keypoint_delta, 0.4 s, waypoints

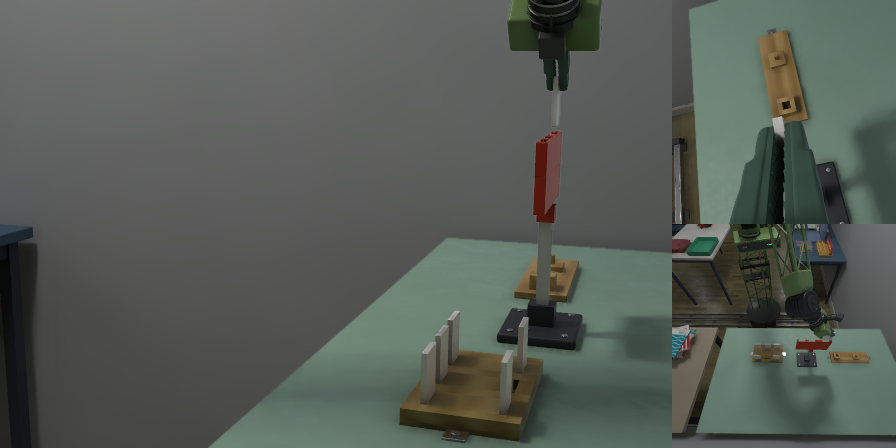R 303 39 1218, 23 74 64, 94 0 -33, 4. Base. Camera 365, 0 18 98, 100 0 0

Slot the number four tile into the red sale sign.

R500527501505500498496500501
